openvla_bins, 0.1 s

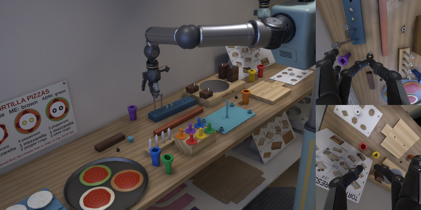R 644 -456 2083, 8 88 47, -14 48 -87, 25, tips 0 -22 144, 23 101 131, 0 21 146, -23 98 133. L -21 -57 1721, 3 85 53, 45 46 -76, 0, tips 0 10 144, 23 -77 145, 0 -5 146, -23 -78 145. Base. Camera 949, -8 -88 -47

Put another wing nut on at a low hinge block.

128 128 128 128 128 128 53 128 128 128 128 128 128 128 128 128 128 128 128 139 120 142 128 134 131 0 128 128 128 128 128 128 128 128 128 128 128 128 128 128 128
